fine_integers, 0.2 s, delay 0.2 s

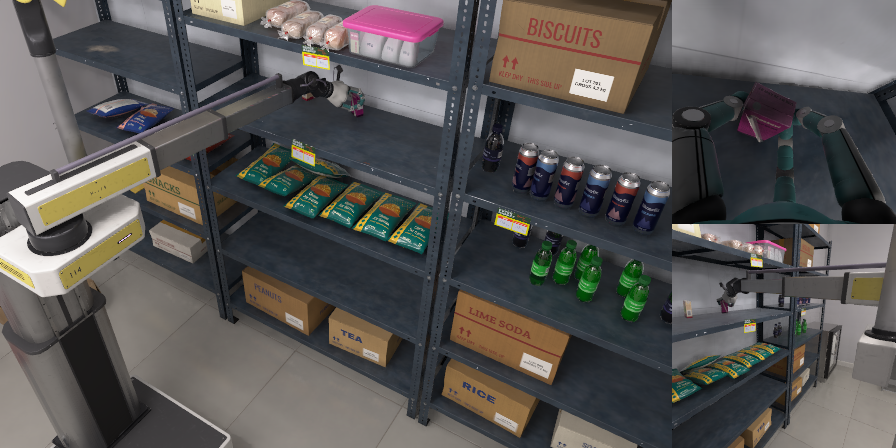R 308 1122 1323, 43 76 -48, 87 -49 0, 28, tips 0 -50 146, 7 5 145, -5 5 146. Camera 1308 -605 2312, -42 66 -62, 84 54 0
30814,112178,132321,-20137,-11858,-11915,2781,0,-5010,14646,699,496,14511,-496,501,14566

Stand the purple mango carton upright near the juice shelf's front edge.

33868,106076,133659,-18523,-12732,-11645,1307,0,-3711,14457,-101,-304,13911,504,-500,13766
